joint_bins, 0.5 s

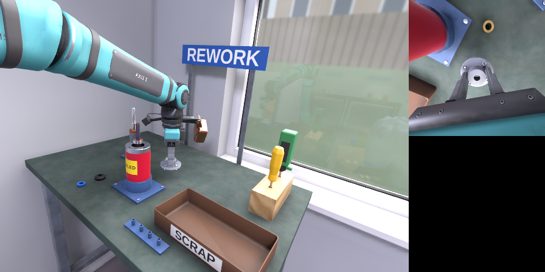R joints -36 15 92 0 72 56, 659 437 849, 0 0 -100, 35 94 0, 37. Camera 415 -178 1168, 49 81 -32, 87 -49 9

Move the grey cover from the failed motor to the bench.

128 130 133 128 120 128 1
